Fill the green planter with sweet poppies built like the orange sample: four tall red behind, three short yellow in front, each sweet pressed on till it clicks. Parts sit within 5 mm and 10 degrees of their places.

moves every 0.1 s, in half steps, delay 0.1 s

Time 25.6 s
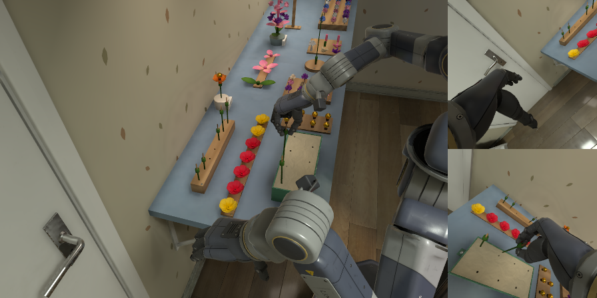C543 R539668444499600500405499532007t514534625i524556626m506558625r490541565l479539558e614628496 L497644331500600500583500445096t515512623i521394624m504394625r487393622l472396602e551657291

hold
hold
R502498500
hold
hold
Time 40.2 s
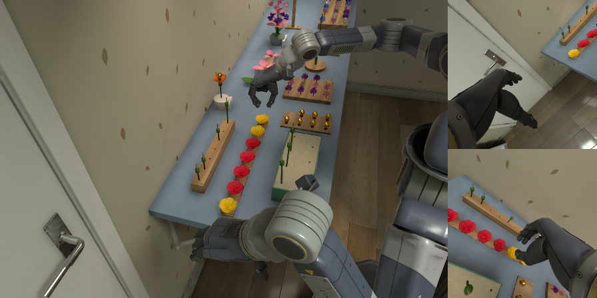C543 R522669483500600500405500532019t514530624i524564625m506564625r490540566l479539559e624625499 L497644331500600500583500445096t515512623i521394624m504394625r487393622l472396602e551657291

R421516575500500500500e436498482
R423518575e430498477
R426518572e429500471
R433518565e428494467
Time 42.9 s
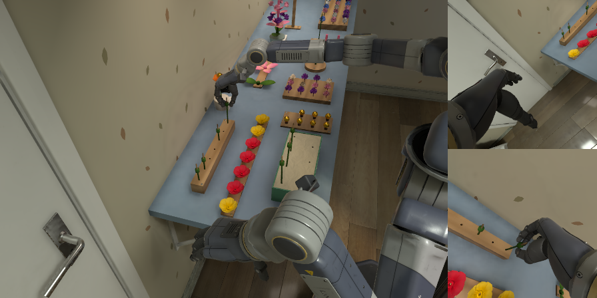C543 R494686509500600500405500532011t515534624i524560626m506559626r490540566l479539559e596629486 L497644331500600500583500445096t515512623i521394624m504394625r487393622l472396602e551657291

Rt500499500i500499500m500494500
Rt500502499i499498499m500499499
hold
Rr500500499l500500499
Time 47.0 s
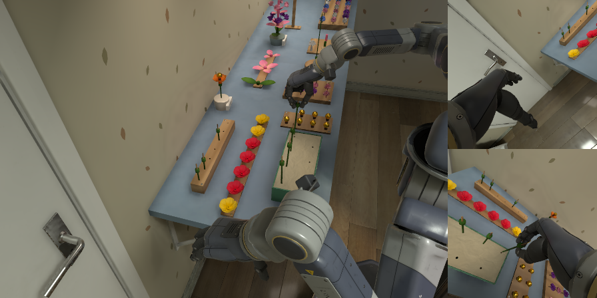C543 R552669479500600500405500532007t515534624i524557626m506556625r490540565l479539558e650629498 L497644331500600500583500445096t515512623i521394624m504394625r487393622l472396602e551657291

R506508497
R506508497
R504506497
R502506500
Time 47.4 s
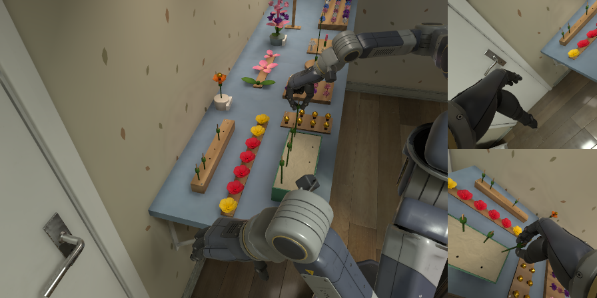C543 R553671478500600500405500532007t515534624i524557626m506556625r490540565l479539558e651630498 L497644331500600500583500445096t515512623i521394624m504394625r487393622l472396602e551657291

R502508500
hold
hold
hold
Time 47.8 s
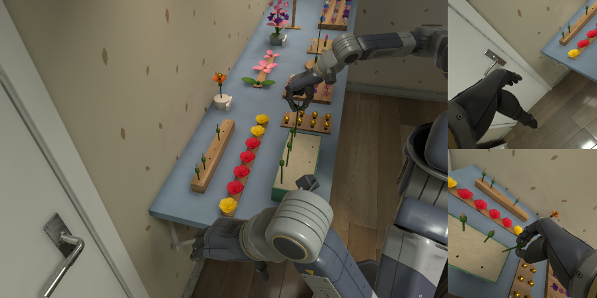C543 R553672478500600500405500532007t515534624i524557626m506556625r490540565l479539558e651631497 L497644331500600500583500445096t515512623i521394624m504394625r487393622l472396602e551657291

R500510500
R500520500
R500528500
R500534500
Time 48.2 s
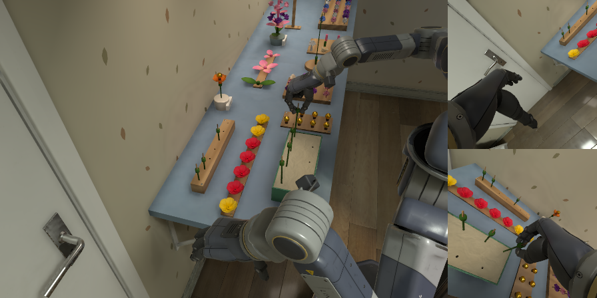C543 R552675478500600500405500532007t515534624i524557626m506556625r490540565l479539558e651632497 L497644331500600500583500445096t515512623i521394624m504394625r487393622l472396602e551657291

R500528500
R502518500t500502500i500499500
R502508500t500501500
Rt500499500i500501500m500501500
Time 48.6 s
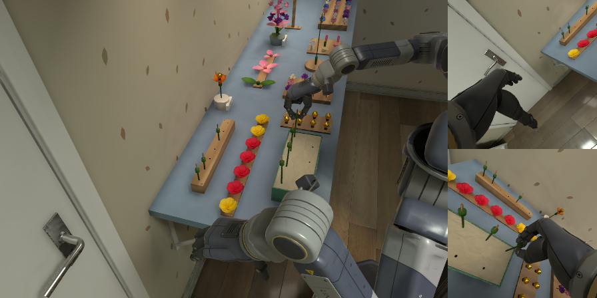C543 R552681478500600500405500532008t515534624i524558626m506556625r490540565l479539558e652636495 L497644331500600500583500445096t515512623i521394624m504394625r487393622l472396602e551657291

Rt500498500i500502500m500502500
Rt500496500i500504500m500504500
Rt500495500i500505500m500505500
Rt500497500i500505500m500506500r500500501l500500501
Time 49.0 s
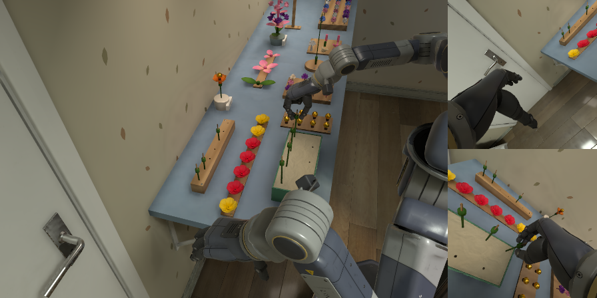C543 R552681478500600500405500532013t515531625i524560626m506559625r490540565l479539558e652636495 L497644331500600500583500445096t515512623i521394624m504394625r487393622l472396602e551657291

hold
hold
hold
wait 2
R502480500e497484509
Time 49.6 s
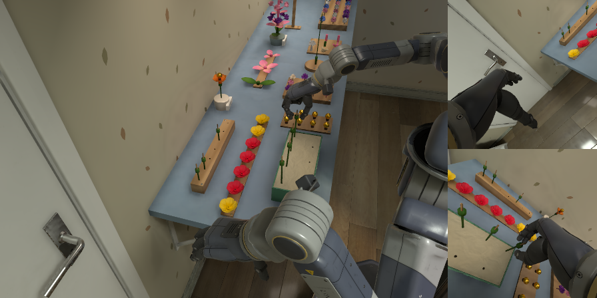C543 R552681478500600500405500532020t515529625i524564626m506564625r490540566l479539559e652636495 L497644331500600500583500445096t515512623i521394624m504394625r487393622l472396602e551657291

R502460500e494474513
R502450500e492472511
R498450500e488472512
R476464502
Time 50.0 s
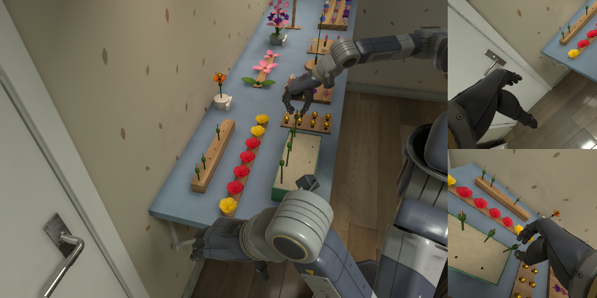C543 R552675479500600500405500532020t515529625i524565626m506564625r490540566l479539559e651632497 L497644331500600500583500445096t515512623i521394624m504394625r487393622l472396602e551657291

R450484504
R425506510
R407520511e411500502
R398526510e408500496
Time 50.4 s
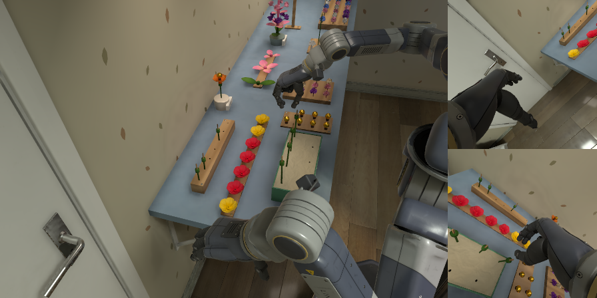C543 R541670480500600500405500532020t515529625i524565626m506564625r490540566l479539559e640629499 L497644331500600500583500445096t515512623i521394624m504394625r487393622l472396602e551657291

R399528512e407502488
R399532512e408506480
R399534512e409504474
R399534512e410502467
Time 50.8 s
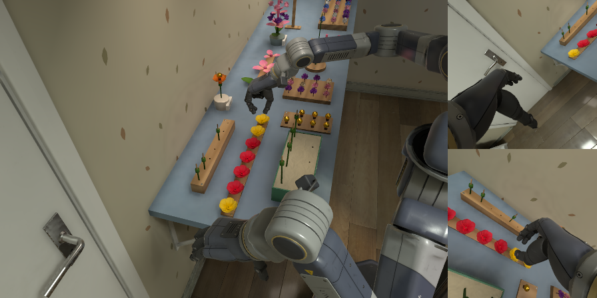C543 R518676482501600499405501532020t515529625i524565626m506564625r490540566l479539559e619629497 L497644331500600500583500445096t515512623i521394624m504394625r487393622l472396602e551657291

R399532512e409502460
R403530511e409500451
R411528512e417498446
R435520510
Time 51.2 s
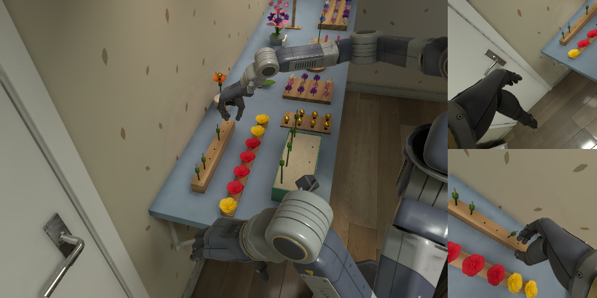C543 R498683484501600499405501532020t515529625i524565626m506564625r490540566l479539559e599629488 L497644331500600500583500445096t515512623i521394624m504394625r487393622l472396602e551657291

R459512506
R481504505
hold
hold
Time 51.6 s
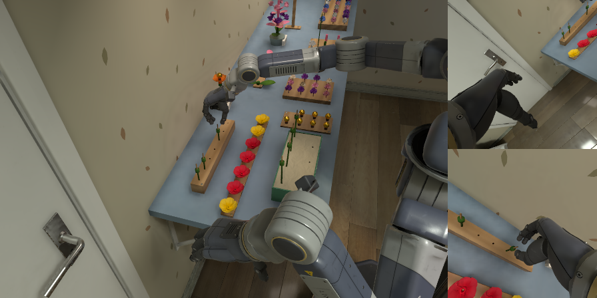C543 R485687485501600500405501532020t515529625i524565626m506564625r490540566l479539559e588628480 L497644330500600500583500445096t515512623i521394624m504394625r487393622l472396602e551657291

hold
hold
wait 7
R502498502
hold
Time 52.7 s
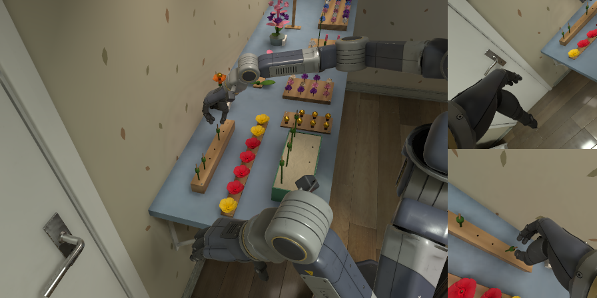C543 R485687486500600500405500532020t515529625i524565626m506564625r490540566l479539559e588628480 L497644331500600500583500445096t515512623i521394624m504394625r487393622l472396602e551657291

hold
hold
R504512499
R504526499
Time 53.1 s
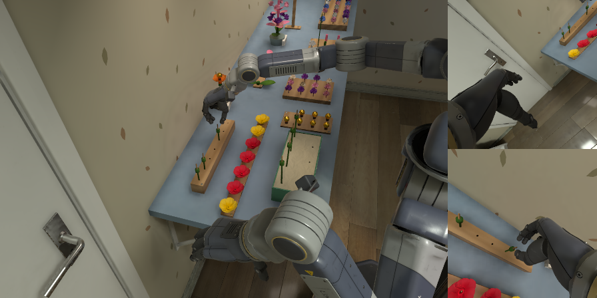C543 R485687486500600500405500532020t515529625i524565626m506564625r490540566l479539559e588628480 L497644331500600500583500445096t515512623i521394624m504394625r487393622l472396602e551657291

R506538499
R504540499
R504534499
R504522499
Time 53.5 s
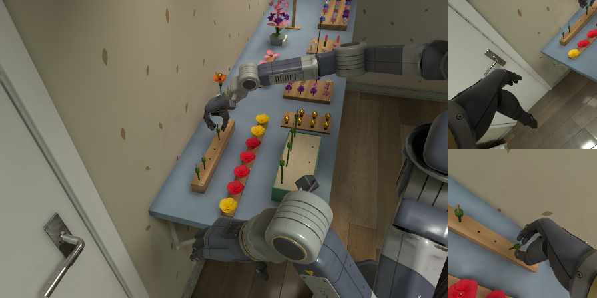C543 R485694486500600500405500532020t515529625i524565626m506564625r490540566l479539559e588632479 L497644331500600500583500445096t515512623i521394624m504394625r487393622l472396602e551657291

R504510501
hold
hold
Rt500506500i500494500m500496500
Ri500493500m500495500
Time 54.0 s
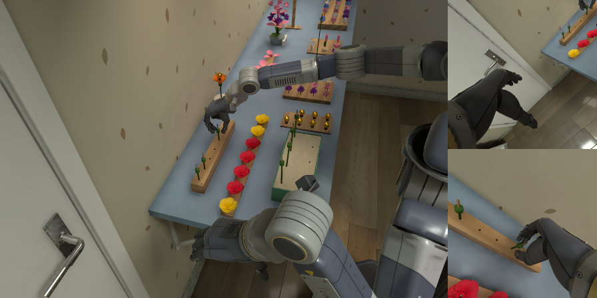C543 R485698486500600500405500532020t515529625i524565626m506564625r490540566l479539559e588634478 L497644331500600500583500445096t515512623i521394624m504394625r487393622l472396602e551657291

Rt500506500i500493499m500495500
Rt500505500i500493499m500495500
Rt500501500i500498500m500495500
Rm500495500
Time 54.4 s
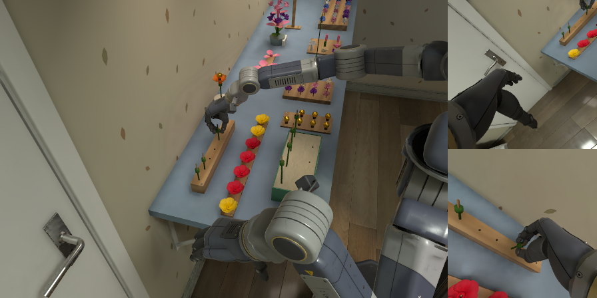C543 R485698486500600500405500532008t515534625i524558626m506558625r490540566l479539559e588634478 L497644331500600500583500445096t515512623i521394624m504394625r487393622l472396602e551657291

hold
Rt501504499i499497499m500500499
Rr500500499l500500499
Rt500505499
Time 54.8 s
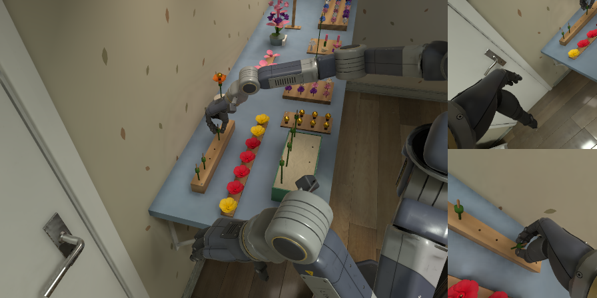C543 R485697486500600500405500532007t515534625i524557626m506555626r490540566l479539559e588634478 L497644331500600500583500445096t515512623i521394624m504394625r487393622l472396602e551657291

hold
hold
R502480500
R502460502
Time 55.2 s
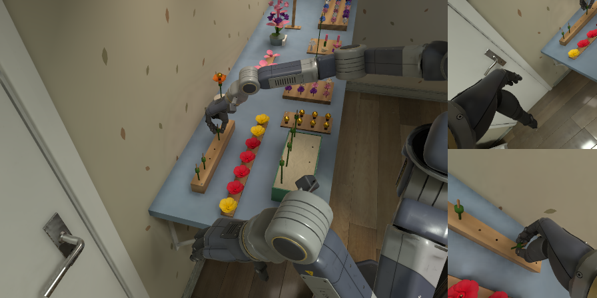C543 R485697486500600500405500532007t514535625i524557626m506557625r490540565l478539558e588634478 L497644331500600500583500445096t515512623i521394624m504394625r487393622l472396602e551657291

R504442501e502472516
R508432499e505466519
R527432492e525472531
R550438486
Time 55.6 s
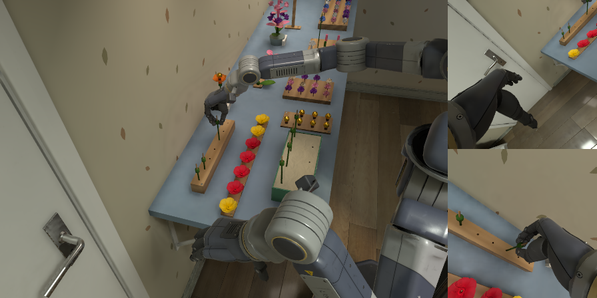C543 R486686486500600500405500532007t514535625i524557626m506557625r490540565l478539558e589628481 L497644331500600500583500445096t515512623i521394624m504394625r487393622l472396602e551657291

R574446482
R590454478
R597462475e573494541
R599468472e574494535
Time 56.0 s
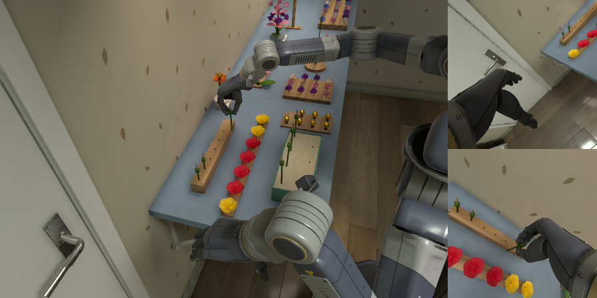C543 R500674482500600500405499532007t514535625i524557626m506557625r490540565l478539558e602626491 L497644331500600500583500445096t515512623i521394624m504394625r487393622l472396602e551657291

R601474474e575498529
R603480472e576502523
R605486472e577506516
R605490472e579508512
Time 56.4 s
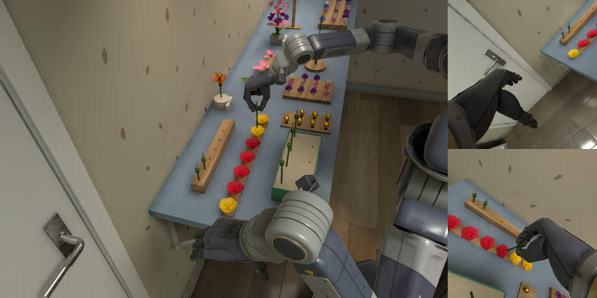C543 R522668476499600500405499532007t514535625i524557626m506557625r490540565l478539558e620625498 L497644331500600500583500445096t515512623i521394624m504394625r487393622l472396602e551657291

R605496472e578508506
R603502472e583510501
R601510472e584516493
R599522472e587520486
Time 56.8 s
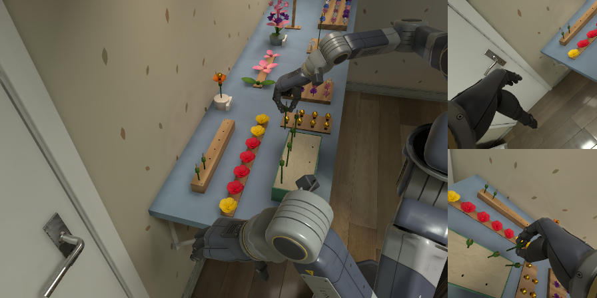C543 R544667470499600500405499532007t514535625i524557626m506557625r490540565l478539558e638627500 L497644331500600500583500445096t515512623i521394624m504394625r487393622l472396602e551657291

R587538476e581526477
R568550481e571528473
R541546488
R517536493
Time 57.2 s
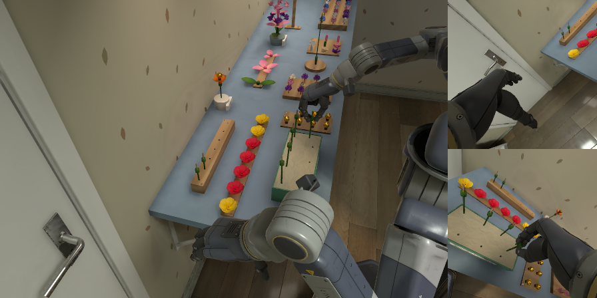C543 R563675465500600500405500533007t514535625i524557626m506557625r490540565l478539558e657633495 L497644331500600500583500445096t515512623i521394624m504394625r487393622l472396602e551657291

R506520497
hold
R502500500
hold
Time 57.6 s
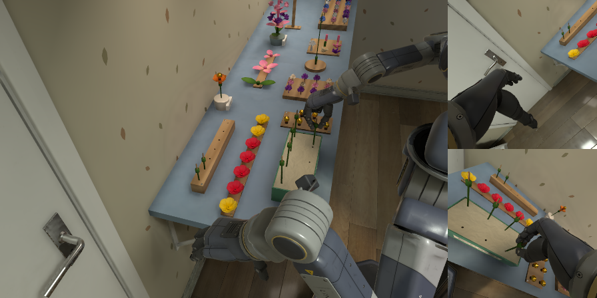C543 R565680464500600500405500532007t514535625i524557626m506557625r490540565l478539558e660636493 L497644331500600500583500445096t515512623i521394624m504394625r487393622l472396602e551657291

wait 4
R502504500
R500508500
R500508500
R502506500
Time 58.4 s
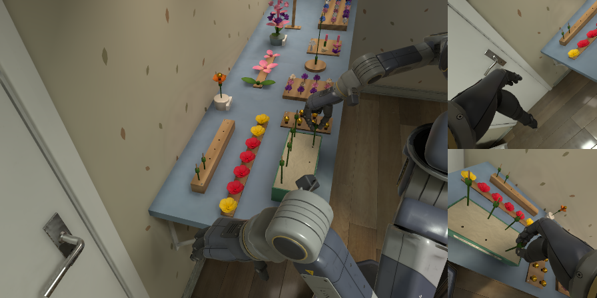C543 R565681465500600500405500532007t514535625i524557626m506557625r490540565l478539558e660636493 L497644331500600500583500445096t515512623i521394624m504394625r487393622l472396602e551657291

R502508500
R502508500
R502504500
hold
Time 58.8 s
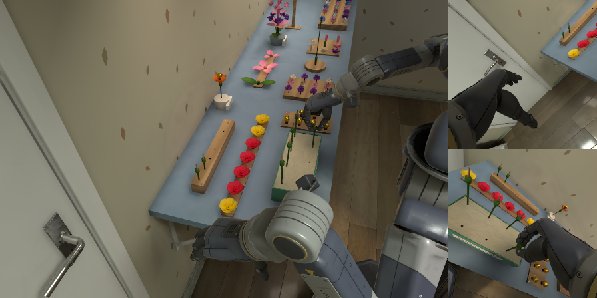C543 R565683465500600500405500532007t514535625i524557626m506557625r490540565l478539558e660637493 L497644331500600500583500445096t515512623i521394624m504394625r487393622l472396602e551657291

hold
R504510499
R504520497
R504528497
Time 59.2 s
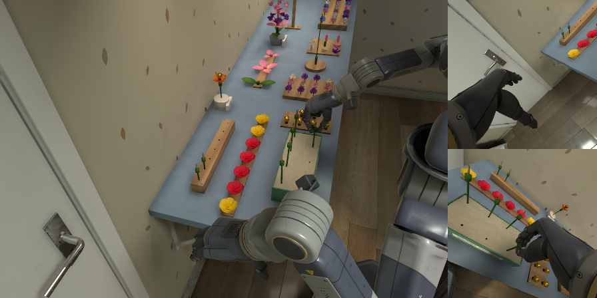C543 R565685465500600500405500532007t514535625i524557626m506557625r490540565l478539558e661638492 L497644331500600500583500445096t515512623i521394624m504394625r487393622l472396602e551657291

R504532497
R504528499
R502518500t501503499i500498499
R502508500t500501500i500499500
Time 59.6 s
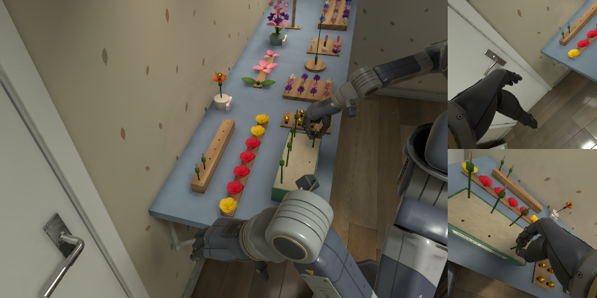C543 R565691464500600500405500532007t514535625i524557626m506557625r490540565l478539558e662641490 L497644331500600500583500445096t515512623i521394624m504394625r487393622l472396602e551657291

Rt500499500i500501500m500501500
Rt500498500i500502500m500503500
Rt500497500i500504500m500504500
Rt500495500i500505500m500505500
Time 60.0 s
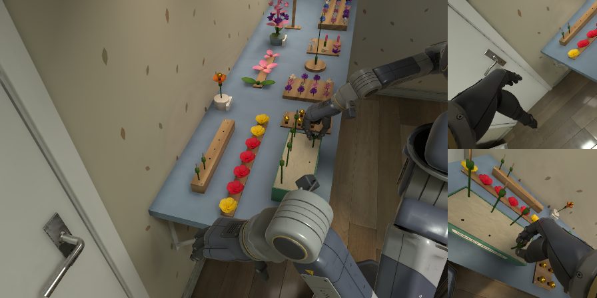C543 R565692464500600500405500532010t514533625i524559626m506558625r490540565l478539558e662641490 L497644331500600500583500445096t515512623i521394624m504394625r487393622l472396602e551657291

Ri499506500m500505500r500500501l500500501
Rt501497499
Rt501499499i500502499
hold
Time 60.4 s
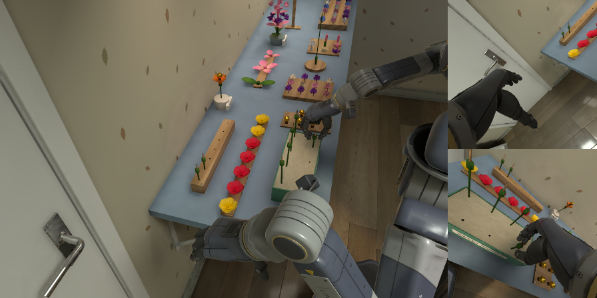C543 R565692464500600500405500532020t514529625i523565626m506564625r490540565l478539559e662641490 L497644331500600500583500445096t515512623i521394624m504394625r487393622l472396602e551657291

R502500500l501500500
Rt500501500
hold
hold
Ri500499500
hold
hold
R500500498
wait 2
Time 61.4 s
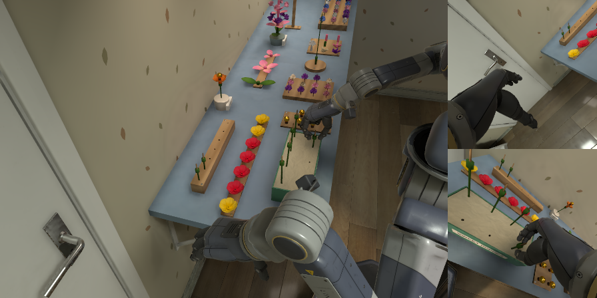C543 R565692464500600500405500532019t515530624i524564625m506564625r490540566l479539559e662641490 L497644331500600500583500445096t515512623i521394624m504394625r487393622l472396602e551657291

hold
R502480500e495486509
R502458500e492476515
R500432500e483468523
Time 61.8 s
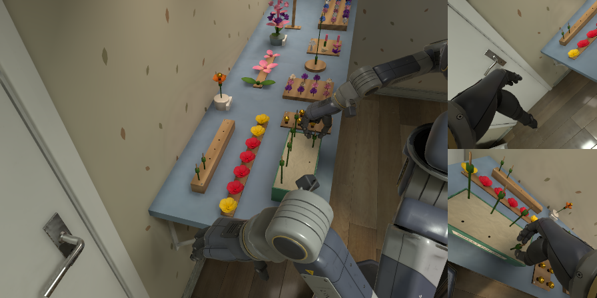C543 R565689464500600500405500532019t515530624i524564625m506564625r490540566l479539559e661640490 L497644331500600500583500445096t515512623i521394624m504394625r487393622l472396602e551657291

R491412497e470462529
R469412495e438462532
R444426491e410466532
R419450486e386474524
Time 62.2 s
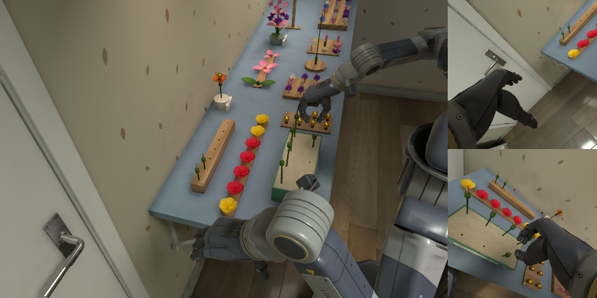C543 R560671463500600500405500532019t515530624i524564625m506564625r490540566l479539559e654633496 L498644331500600500583500445096t515512623i521394624m504394625r487393622l472396602e551657291

R400474483e379482513
R394494482e382490498
R394506484e395498488
R396514484e402498479
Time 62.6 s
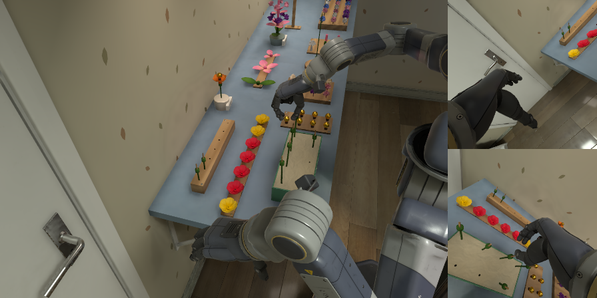C543 R541666460501600500405501532019t515530624i524564625m506564625r490540566l479539559e628628499 L497644331500600500583500445096t515512623i521394624m504394625r487393622l472396602e551657291

R399520485e409500474
R399526485e414502467
R399530485e417504460
R399534487e422504455
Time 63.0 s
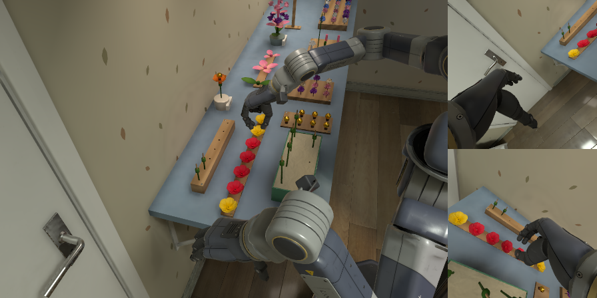C543 R518670456501600499405501532019t515530624i524564625m506564625r490540566l479539559e607628493 L497644331500600500583500445096t515512623i521394624m504394625r487393622l472396602e551657291

R401536487e423504449
R401538487e426502443
R401538489
R407538490
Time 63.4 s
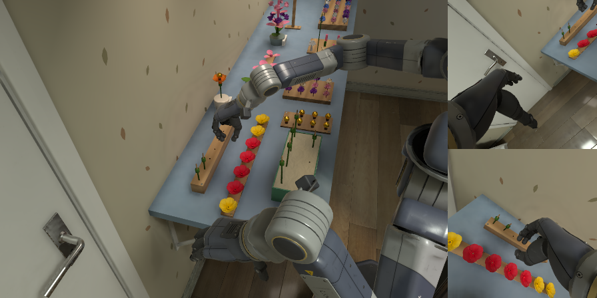C543 R492679452501600499405501532019t515530624i524564625m506564625r490540566l479539559e590628482 L497644331500600500583500445096t515512623i521394624m504394625r487393622l472396602e551657291

R418536491
R438528493
R459518498
R483510505
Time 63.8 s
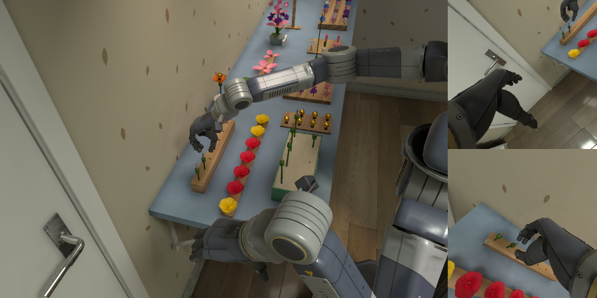C543 R475686449501600499405501532019t515530624i524564625m506564625r490540566l479539559e576628466 L497644330500600500583500445096t515512623i521394624m504394625r487393622l472396602e551657291

R499502504
hold
hold
R502500502
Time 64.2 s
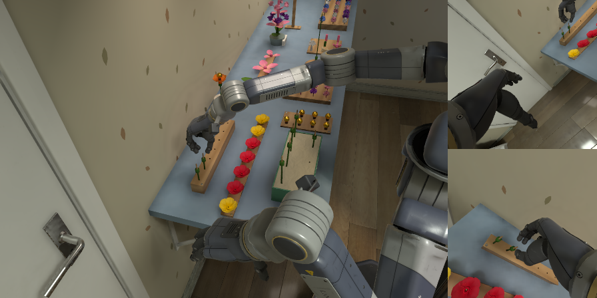C543 R474686450500600500405500532019t515530624i524564625m506564625r490540566l479539559e575628463 L497644331500600500583500445096t515512623i521394624m504394625r487393622l472396602e551657291

hold
hold
hold
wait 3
R504510501
